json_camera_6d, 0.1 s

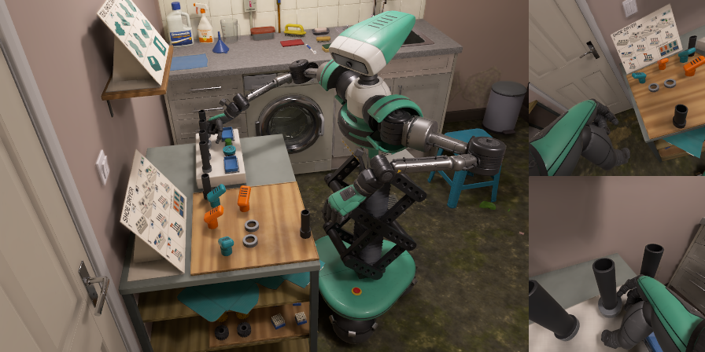R -246 -170 2007, -26 96 6, -81 -25 53, 44, tips 15 7 124, 15 88 125, 6 43 74, -10 40 66, -21 39 60. L 218 125 1328, 0 68 73, 95 -21 21, 29, tips 15 -16 125, 15 -77 126, 7 -44 74, -10 -41 66, -21 -39 59. Base. Camera 1118, -6 -81 -58
{"right": {"position": [-0.246, -0.170, 2.007], "rotation": [-0.529, -0.090, -0.844, -0.808, -0.249, 0.534], "gripper": 0.044, "thumb": [0.015, 0.007, 0.124], "index": [0.015, 0.088, 0.125], "middle": [0.006, 0.043, 0.074], "ring": [-0.010, 0.040, 0.066], "little": [-0.021, 0.039, 0.060]}, "left": {"position": [0.218, 0.125, 1.328], "rotation": [-0.297, -0.699, 0.650, 0.955, -0.214, 0.206], "gripper": 0.029, "thumb": [0.015, -0.016, 0.125], "index": [0.015, -0.077, 0.126], "middle": [0.007, -0.044, 0.074], "ring": [-0.010, -0.041, 0.066], "little": [-0.021, -0.039, 0.059]}, "base": [0.000, 0.000, 0.000]}

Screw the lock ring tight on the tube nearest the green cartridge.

{"right": {"position": [-0.227, -0.166, 2.004], "rotation": [-0.586, -0.106, -0.804, -0.754, -0.292, 0.588], "gripper": 0.042, "thumb": [0.015, 0.007, 0.124], "index": [0.014, 0.085, 0.125], "middle": [0.006, 0.043, 0.074], "ring": [-0.010, 0.040, 0.066], "little": [-0.021, 0.039, 0.060]}, "left": {"position": [0.219, 0.124, 1.328], "rotation": [-0.297, -0.699, 0.650, 0.955, -0.214, 0.206], "gripper": 0.029, "thumb": [0.015, -0.016, 0.125], "index": [0.015, -0.077, 0.126], "middle": [0.007, -0.044, 0.074], "ring": [-0.010, -0.041, 0.066], "little": [-0.022, -0.039, 0.059]}, "base": [0.000, 0.000, 0.000]}
